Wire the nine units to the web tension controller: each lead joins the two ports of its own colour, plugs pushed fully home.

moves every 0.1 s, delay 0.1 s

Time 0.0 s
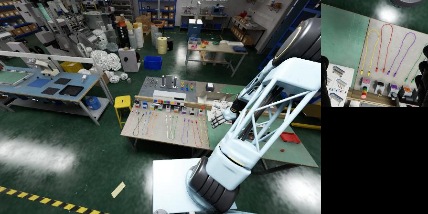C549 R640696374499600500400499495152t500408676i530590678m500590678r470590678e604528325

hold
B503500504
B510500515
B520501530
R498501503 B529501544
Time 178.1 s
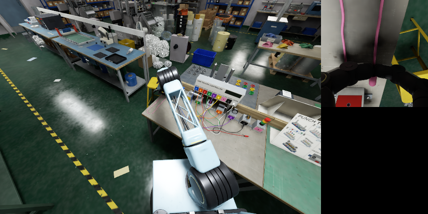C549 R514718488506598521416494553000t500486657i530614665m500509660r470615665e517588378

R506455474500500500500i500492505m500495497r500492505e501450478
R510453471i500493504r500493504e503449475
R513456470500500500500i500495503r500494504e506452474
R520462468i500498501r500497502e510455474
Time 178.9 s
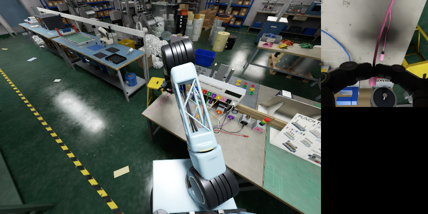C549 R529688462506597522415493553000t500486657i530607671m500509660r470606671e523549357

R543498466i500500499r500501499
R544499466i500498501r500498501
R543500466i500496502r500496502
R543500467500500500500r500496502
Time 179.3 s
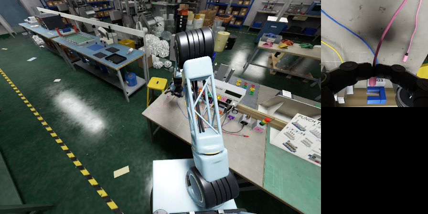C549 R547687448506597523415492553000t500486657i530606670m500509660r470606670e534539351

R543500467i500497502r500497502
R543500467i500498501
R543500466
R543500466500500500500r500499501
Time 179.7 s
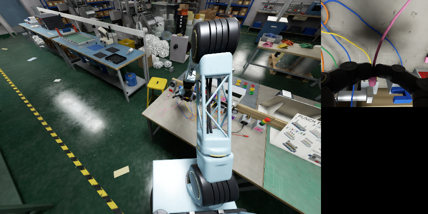C549 R565687434506597524415492553000t500486657i530603672m500509660r470603672e546531345

R543500466
R543500467
R543499467
R543500466500500500500
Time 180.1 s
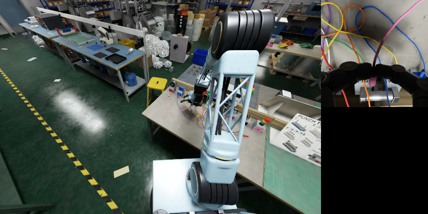C549 R586687418505597524415492552000t500486657i530602672m500509660r470602673e564525337

R543499466i500499500e530492482
R542500468r500499500e528493483
R540500469500500499500e527494483
R540500470e528495482
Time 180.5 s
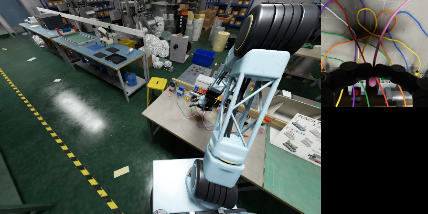C549 R602687406505597525415491552000t500486657i530601673m500509660r470602673e574522331

R539500469500500500500m500495498e526496482
R540500469m500495497e523496483
R542500467e521497484
R542499467i500501500r500501500e520497484
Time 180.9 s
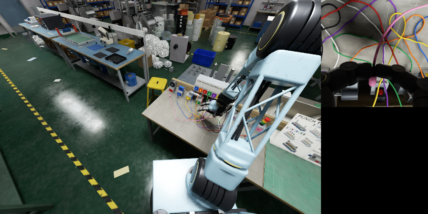C549 R621687391506597525415491552000t500486657i530601672m500509660r470601673e588520321

R540499468500500500500e520498484
R537496476e517498485
R531489490i500501500r500501499e509498488
R518484508500500499500e498497495
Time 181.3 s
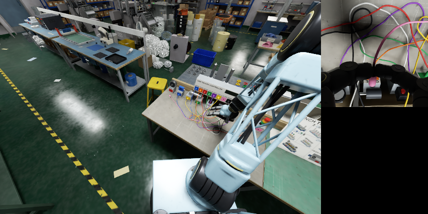C549 R636684381505596526415491552000t500486657i530603672m500509660r470602673e595519315

R498482529m500495498e487498507
R489485544i500499500r500499500e482502519
R495492551500500500500r500499500e487509527
R508499550t500503499m500495497e497516530
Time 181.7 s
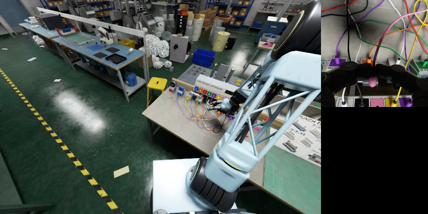C549 R636679394506596526415491552000t500486657i530603672m500509660r470602672e591519318

R519504544e507519529
R522506536e511519525
R518506526e511515518
R512505516e508510511
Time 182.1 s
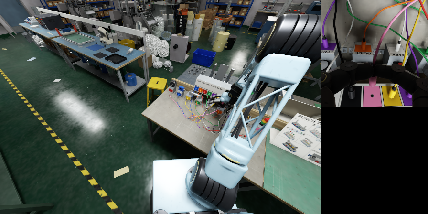C549 R643680411505597525415491552000t500486658i530602672m500509660r470602672e592526330

Re504504504
R501500501
R500499500
hold
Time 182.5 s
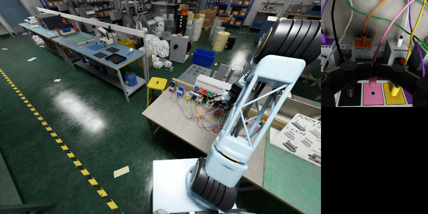C549 R645681414505596526415491552000t500486658i530602672m500509660r470602672e594529333

hold
R501499503i500501500r500501500
R502497508i500502499r500503499
R504498510i500503499r500503499
R504499508i500503498r500503499
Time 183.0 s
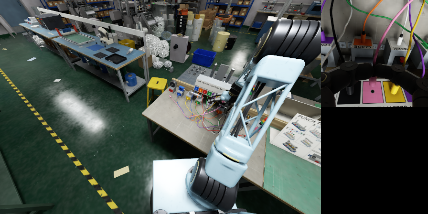C549 R645681416506596526415491552000t500486658i530603672m500509660r470604672e594530334

R504499506
R503499505i500502499r500501499
R503500505r500501499
R503500505i500502499r500502499
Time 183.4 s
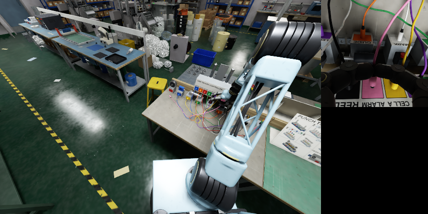C549 R647680419506596526415491552000t500486658i530606670m500509660r470607670e594531335

R502500506i500502498r500503498
R501499506i500503498r500503498
R502499507i500504497m500494497r500503498
R504499508t500504498
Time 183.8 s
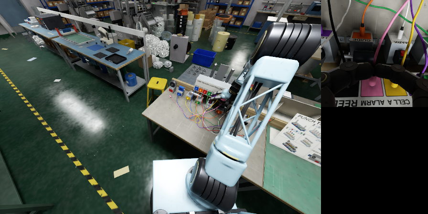C549 R647680421506596526415491552000t500486658i530609669m500509660r470609669e595532336

R505499509i500501500m500493496r500501499
R506499510t500505497i500499501m500492496r500499501
R506498509501499499500t500506497i500497502m500491496r500498501
Rt500506496m500491495r500497502
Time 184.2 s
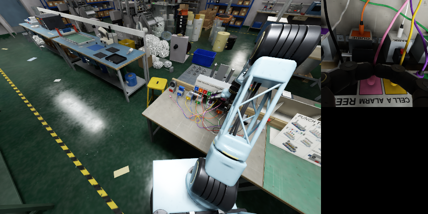C549 R648680423506596526415491552000t500486658i530612667m500509660r470611667e595533338

Rt500507496i500496502m500490495r500496502
Ri500496502m500489494r500496502
Rt500508495i500496502r500496502
R503499504t500506496i500501500m500492495r500501500
R502499502t500500498i500510494m500501498r500510494
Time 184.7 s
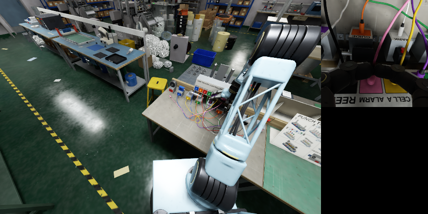C549 R648680423506596526415492552000t500486659i530605671m500508660r470605671e595533338

R500499501t500494500i500514490m500509500r500515490
R499500499t500492500i500515488m500511500r500515488
Rt500491500i500511491m500510501r500511491
Rr500506495
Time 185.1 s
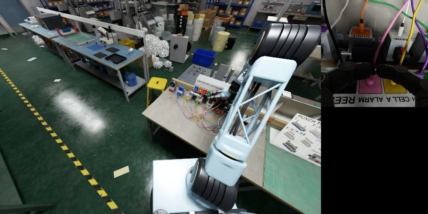C549 R648680423506596526415492552009t500483658i530618662m500515659r470619662e594532337

R500496496t500493500m500502500
R497490492500500501500t500494501
R493487481500503501500t500497501e489486486
R490488468499507501500t500501501e483482483
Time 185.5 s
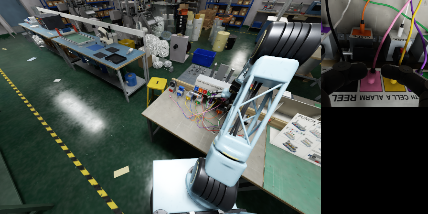C549 R647678421506596526415492551021t500476657i530625657m500520660r470625657e593531335

R493492458499512501500t500503500e483481480
R499496453499515500500
R511502453499515500500
R522506458498513501500
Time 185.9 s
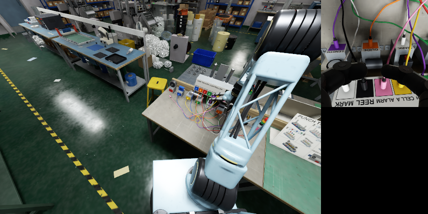C549 R645675405510597524424491564019t500477658i530625657m500520660r470625657e587523327

R532510461498513501500
R536512465499513500500
R536512466499512500500
R536511467498512500500
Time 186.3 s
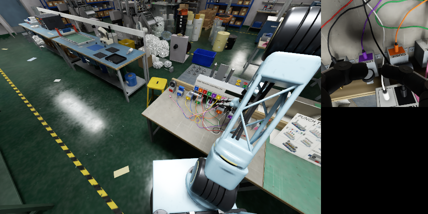C549 R657678388513597521438492578019t500478657i530625657m500520660r470625657e591522324

R537511468498513500500
R536512468499513500500e517509504
R537513467499513500500e518510503
R537514467499513500500e520512504
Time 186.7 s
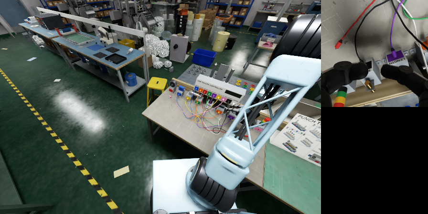C549 R673683374516597516454493588019t500478657i530625657m500520660r470625657e599526324

R534521471499512500500
R530529477499511500500
R522538485499507500500
R515543494
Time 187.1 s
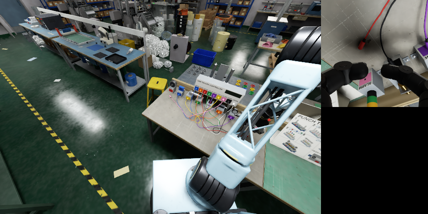C549 R687692362518598512470494595019t500478657i530625657m500520660r470625657e609532327

R507538500
R503528502
R500514502
R499505500
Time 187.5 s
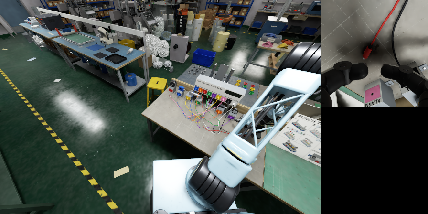C549 R691708360518598511473495596019t500478657i530625657m500520660r470625657e620542330

hold
hold
R500506500
R499514499500501500500
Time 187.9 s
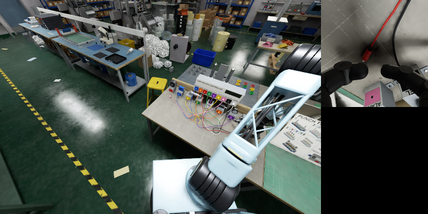C549 R691709360518598511472494596019t500478657i530625657m500520660r470625657e622543330

R499523498
R498528497500502499500
R498526498
R499521499
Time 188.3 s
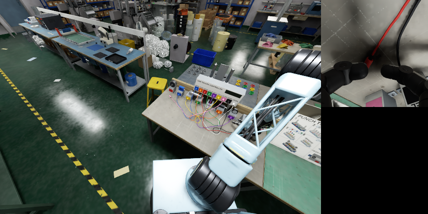C549 R691718360519598510474495596019t500478657i530625657m500520660r470625657e627548331

R500514500
R500510499
R500505500
hold
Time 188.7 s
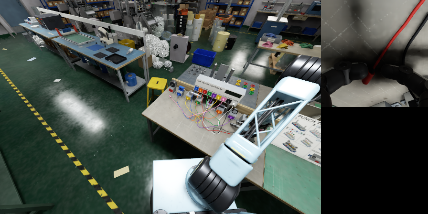C549 R691725359519598510475495597019t500478657i530625657m500520660r470625657e631553332

Rt500500501
hold
Rm500499500
Rt500504500m500495500
hold
Rm500495500
Rt500503501m500495500
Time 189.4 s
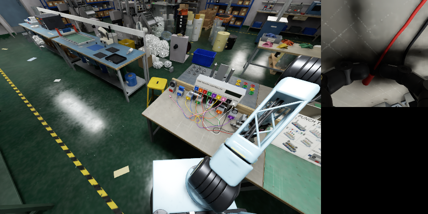C549 R691725359520598510475495597013t500481657i530625657m500517660r470625657e631553332

Rt500503501m500495500
Rt500503501m500495500
Rt500504500m500495500
Rt500504500m500495500
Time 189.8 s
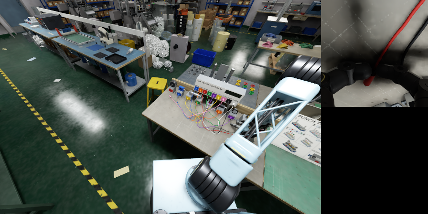C549 R691725359520598510475495597005t500484658i530625657m500511660r470625657e631553332

Rt500499500m500495500
Rt500501499i500499501m500497498r500499501
Rt500504498i500495504m500493496r500496503
Rt500507497i500493506m500490494r500492506
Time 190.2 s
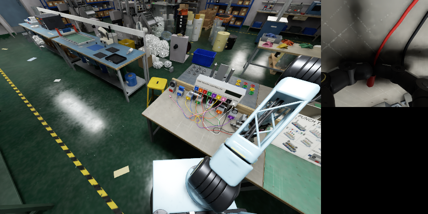C549 R691725359519598510475495597001t500485658i530624657m500508661r470625657e631553332

Ri500492506r500493506
Ri500492506r500492506
Ri500492506r500492506
Ri500492506r500492506
